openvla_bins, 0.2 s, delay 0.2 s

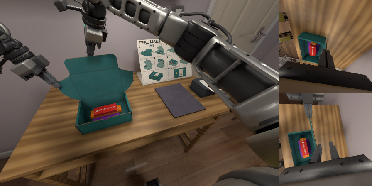R -204 -161 406, -46 53 71, -29 -85 44, 25. L -350 -36 419, 33 65 68, -31 -61 73, 2. Base. Head -17 41. Camera 434, 0 -75 -66

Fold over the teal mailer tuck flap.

130 138 129 114 131 125 117 128 128 128 128 128 128 0 128 128 128 128 128
